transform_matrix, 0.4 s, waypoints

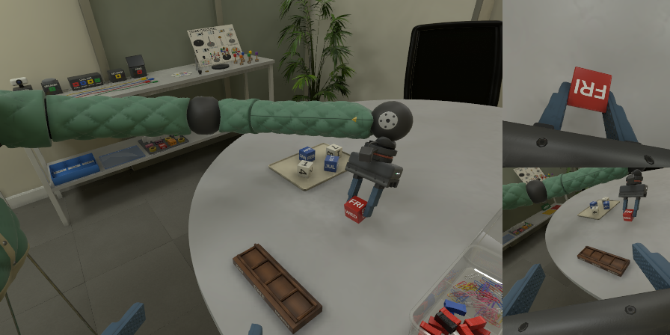R 578 -274 268, 35 90 -28, 93 -36 1, 110. L 928 81 75, -34 -23 -91, -46 89 -5, 39. Base. Camera 631 -442 535, 8 86 -51, 99 -13 -7
right matrix: 0.093 0.933 0.347 0.578 0.262 -0.359 0.896 -0.274 0.961 0.007 -0.278 0.268; gripper: 0.110
left matrix: -0.820 -0.459 -0.342 0.928 -0.401 0.887 -0.230 0.081 0.409 -0.051 -0.911 0.075; gripper: 0.039
base: 0.000 0.000 0.000

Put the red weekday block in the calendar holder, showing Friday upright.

right matrix: 0.094 0.933 0.347 0.578 0.263 -0.359 0.895 -0.274 0.960 0.008 -0.279 0.268
left matrix: -0.892 -0.445 0.085 0.854 -0.452 0.884 -0.116 0.066 -0.024 -0.142 -0.990 0.110; gripper: 0.000
